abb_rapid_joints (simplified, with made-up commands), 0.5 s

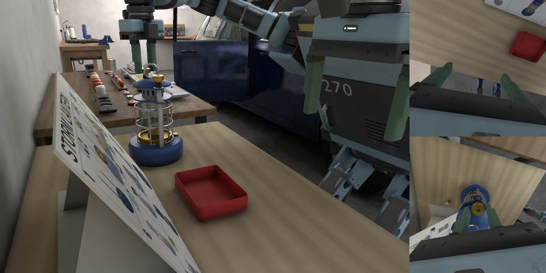R joints 152 42 -115 81 -67 91 101, 572 -310 240, 0 -1 -100, -93 -38 0, 35. L joints 130 49 -78 107 -77 106 -119, 476 242 238, 0 0 -100, 0 -100 0, 110. Torso joints 371. Base. Camera 810 469 349, -44 -82 -36, -88 48 0
T_ROB_R: MoveAbsJ [151.6,42.4,-115.3,81.1,-67.1,91.4,101.4], v10, fine, tool0;
T_ROB_R: g_MoveTo 35.0;
T_ROB_L: MoveAbsJ [130.4,48.8,-78.3,106.8,-77.1,106.4,-119.3], v10, fine, tool0;
T_ROB_L: g_MoveTo 110.0;
Set_torso [370.6];
Set_base [0.0,0.0,0.0];

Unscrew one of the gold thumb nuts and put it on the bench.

T_ROB_R: MoveAbsJ [154.8,41.2,-121.1,81.3,-63.9,88.5,154.5], v50, fine, tool0;
T_ROB_R: g_MoveTo 0.0;
T_ROB_L: MoveAbsJ [130.2,48.8,-78.4,106.9,-77.2,106.3,-119.3], v10, fine, tool0;
Set_torso [371.5];
